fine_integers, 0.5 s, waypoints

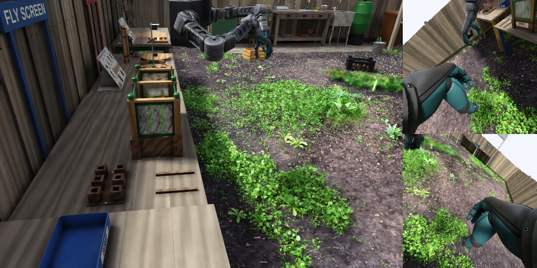R 479 -87 1089, 1 0 -100, 90 44 1, 44, tips 15 17 124, 24 76 125, 7 76 125, -10 40 66. L 439 229 1117, 1 -1 -100, -49 87 -1, 44, tips 15 -17 124, 24 -76 125, 6 -77 126, -10 -40 66. Base. Camera 616 -1871 1481, -24 85 -47, 96 28 2
47913,-8698,108894,16606,26535,21,4426,1514,1697,12431,2378,7639,12537,666,7607,12512,-1010,4014,6571,43932,22862,111699,-8027,30324,-110,4388,1523,-1735,12414,2366,-7590,12519,646,-7656,12551,-983,-4003,6615,0,0,0

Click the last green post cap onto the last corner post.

47890,-8690,108894,16603,26528,49,4404,1506,1762,12422,2374,7633,12539,669,7601,12516,-1011,4021,6492,43918,22868,111693,-8024,30337,-87,4420,1515,-1757,12412,2336,-7662,12602,639,-7699,12495,-987,-4028,6536,-2,2,3284
